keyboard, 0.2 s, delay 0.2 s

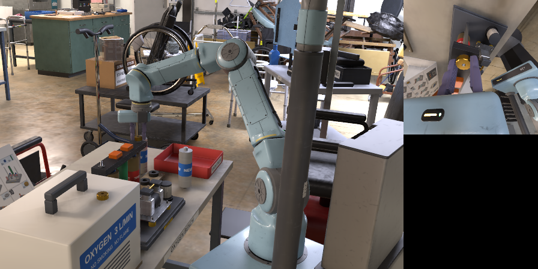R -182 492 1403, 1 100 -1, 98 -1 19, 25. Base. Camera 735, 1 32 95, 100 -4 0

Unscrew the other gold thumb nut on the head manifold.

> z15
